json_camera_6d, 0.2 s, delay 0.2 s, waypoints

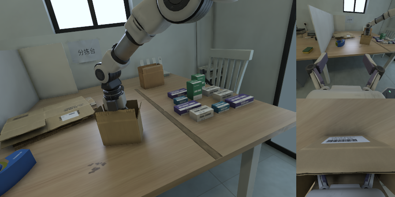R -105 105 600, 13 90 42, 99 -10 -9, 79. L -304 215 -118, -20 -28 94, 97 -20 15, 96. Camera 369, -13 -92 -38
{"right": {"position": [-0.105, 0.105, 0.600], "rotation": [0.033, -0.431, 0.902, 0.991, -0.104, -0.086], "gripper": 0.079}, "left": {"position": [-0.304, 0.215, -0.118], "rotation": [-0.149, -0.938, -0.311, 0.968, -0.203, 0.146], "gripper": 0.096}}

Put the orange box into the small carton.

{"right": {"position": [-0.105, 0.108, 0.602], "rotation": [0.033, -0.434, 0.900, 0.991, -0.102, -0.086], "gripper": 0.077}, "left": {"position": [-0.305, 0.215, -0.118], "rotation": [-0.148, -0.939, -0.311, 0.969, -0.201, 0.146], "gripper": 0.096}}
